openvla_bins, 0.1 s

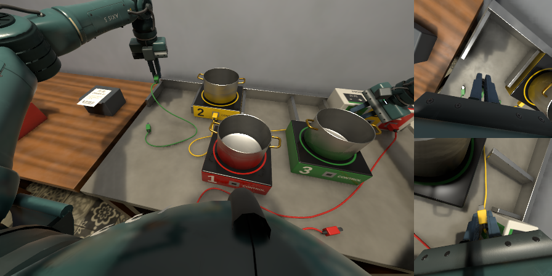R 507 -74 550, -26 33 90, -33 -91 24, 18. L -192 -243 592, -1 58 81, 99 -10 9, 7. Base. Head 11 49. Camera 441, 0 -66 -75

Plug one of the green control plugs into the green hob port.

134 130 127 127 143 157 0 128 128 128 128 128 128 0 128 128 128 128 128
